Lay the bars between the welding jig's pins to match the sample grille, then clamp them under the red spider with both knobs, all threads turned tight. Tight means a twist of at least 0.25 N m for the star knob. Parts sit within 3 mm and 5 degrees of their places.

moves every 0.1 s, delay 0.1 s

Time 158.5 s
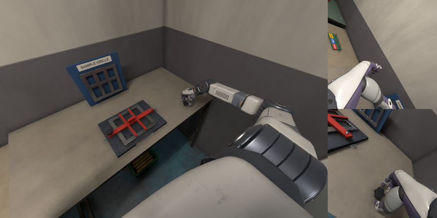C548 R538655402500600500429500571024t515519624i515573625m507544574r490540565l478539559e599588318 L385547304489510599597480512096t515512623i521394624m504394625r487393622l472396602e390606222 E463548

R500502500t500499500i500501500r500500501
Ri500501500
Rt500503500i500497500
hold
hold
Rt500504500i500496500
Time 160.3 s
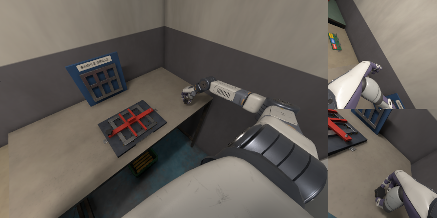C548 R538647402500600500429500570015t515525624i516567625m507544567r490540560l479540554e601583319 L385547304489510599597480512096t515512623i521394624m504394625r487393622l472396602e390606222 E463548

R467464490500491500500
R457476487500488500500
R449488484500487500500t502516496m500501498r500501499l500501498
R447495484500487500500
R445499483500487500500
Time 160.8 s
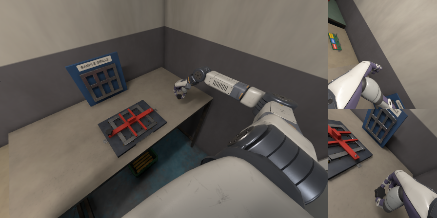C548 R519634396500600501418500557016t515525624i516567625m507544564r490541557l478542552e594586324 L385547304489510599597480513096t515512623i521394624m504394625r487393622l472396602e390606222 E463548

R445500483499487500500r499501499
R445500484500487500500
R446500484500487501500
R448502484500487501500
R451504485500489500500
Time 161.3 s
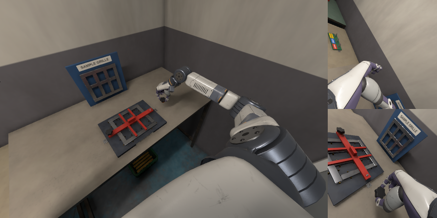C548 R492634388500600501407500537016t515525624i516567625m507545563r490542556l478542551e577596330 L385547304489510599597480513096t515512623i521394624m504394625r487393622l472396602e390606222 E463548

R458509487500491500500
R469515490500495500500
R481518494
R492516498
R499511499
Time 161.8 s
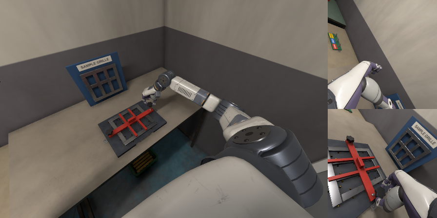C548 R476640382500600500404500527016t515525624i516567625m507545563r490542556l478542551e566602331 L385547304489510599597480513096t515512623i521394624m504394625r487393622l472396602e390606222 E463548

R501506500
hold
R500500500
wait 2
R501501500
R501502500501499500500
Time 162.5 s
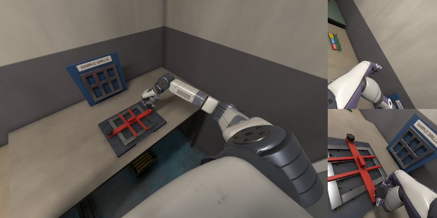C548 R476643382500600501404500527016t515525624i516567625m507545563r490542556l478542551e566602331 L385547304489510599597480512096t515512623i521394624m504394625r487393622l472396602e390606222 E463548

R500502501
R500502501
R500503500
R500503500
R500503500
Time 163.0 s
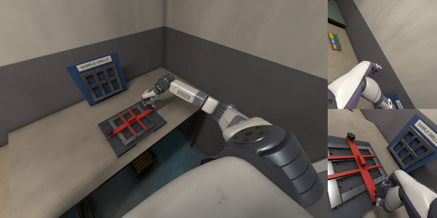C548 R476644382500600501404500526016t515525624i516567625m507545563r490542556l478542551e566603331 L385547304489510599597480512096t515512623i521394624m504394625r487393622l472396602e390606222 E463548

R500503500
R500503500t503516496r500501500
R500503500
R500503500
hold
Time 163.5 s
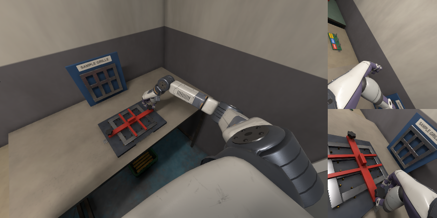C548 R476646383500600501404500526016t516525624i516567625m507545563r490543556l478542551e566603330 L385547304489510599597480512096t515512623i521394624m504394625r487393622l472396602e390606222 E463548

hold
R499502500499518500500
R499502500499535500500
R499502499500545500500
R499502499500547500500
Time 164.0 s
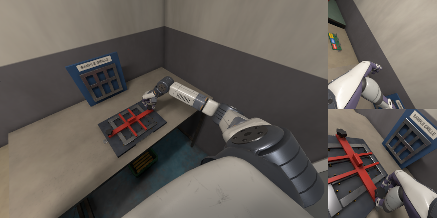C548 R476646383500600501415500553016t516525624i516566625m507545563r490543556l478542551e567606328 L385547304489510599597480512096t515512623i521394624m504394625r487393622l472396602e390606222 E463548

R499502500500547500500
R499502500500548499500
R499501500500547499500
R499501500500545499500
R499499500500530500500
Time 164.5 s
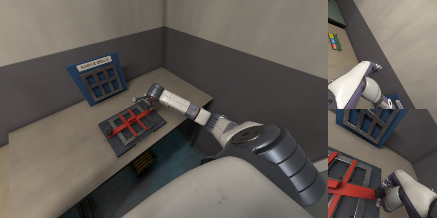C548 R476646383501600500477500597016t515525624i516566625m507545563r490543556l478542551e554615323 L385547304489510599597480513096t515512623i521394624m504394625r487393622l472396602e390606222 E463548

R499497500
R499496500
hold
hold
hold
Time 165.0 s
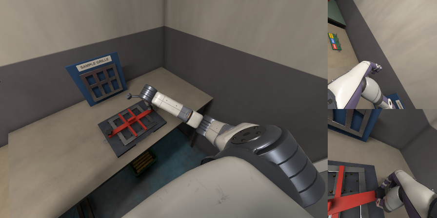C548 R476645382501600500495500600016t515525624i516567625m507545563r490543556l478542551e551616322 L385547304489510599597480513096t515512623i521394624m504394625r487393622l472396602e390606222 E463548

R500499499
Rt505517496
hold
R499499500
R500500500
hold
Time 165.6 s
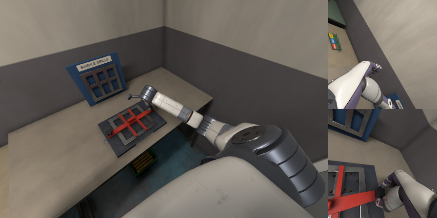C548 R477645382501600500495500600016t516525624i516567625m507545563r490543556l478542551e551616322 L385547304489510599597480512096t515512623i521394624m504394625r487393622l472396602e390606222 E463548

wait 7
Rt501509498i500492498
Rt500501500i500499500
Rt500498500i500502500
Rt501496500i501504500
Rt500494500i500507500m500499502r500499502l500499501
Rm500499506r500497503l500498504
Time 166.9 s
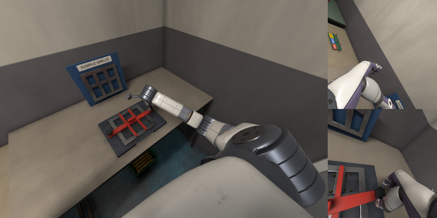C548 R477645383501600500495500600020t516522624i516569625m507545563r490543556l478542551e551616322 L385547304489510599597480512096t515512623i521394624m504394625r487393622l472396602e390606222 E463548

Rt499497500m500498507r500498506l501497504
Rm500499507r500499505l501499505
R500500498t499500500m499500506
R500500493i499500500r500500502l501500503
R503500489r500500502l501499502
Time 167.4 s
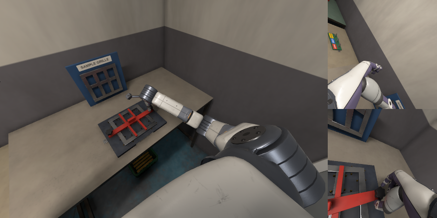C548 R477645382501600500495500600026t515518624i516575626m506543573r490541563l478540557e551617322 L385547304489510599597480512096t515512623i521394624m504394625r487393622l472396602e390606222 E463548

R511500488500498500500r500500502l500500502
R516500487500497500500r500500502l500500502
R515501483500497499500r500500502
R506501479500497500500i501493499
R496501478500497500500i501491499
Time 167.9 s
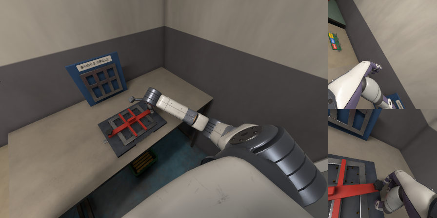C548 R482645376501600501492499600029t515518624i514581626m506543574r490540566l479539560e558618319 L385547304489510599597480512096t515512623i521394624m504394625r487393622l472396602e390606222 E463548

R486500482499496500500i502490499
R478500489499495500500i503491499
R475500500500495500500i502496500
R480502511500496500500
R488501518500497500500i500503501
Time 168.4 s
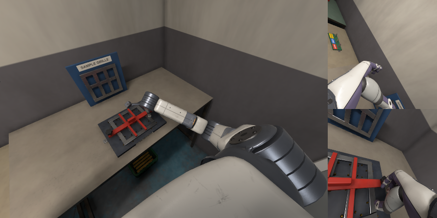C548 R475645371501600501486499599023t515518624i516569624m506543574r490540566l479539560e553619319 L385547304489510599597480513096t515512623i521394624m504394625r487393622l472396602e390606222 E463548

R498501520499497500500i499504501
R507500520500497500500i499507501
R516500517500497500500i498509501
R524500511501497500500i498509501
R528501501500497500500i497506500e529494499
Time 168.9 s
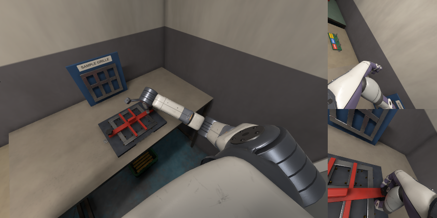C548 R476645379501600500480500598027t515518624i517577626m506543574r490540566l479539560e557616322 L385547304489510599597480512096t515512623i521394624m504394625r487393622l472396602e391606222 E463548

R523501490500497500500
R515500482500497500500i498496500
R504500478500497500500i499493500
R493500479500497500500i501491500
R485501484499497500500i502490499
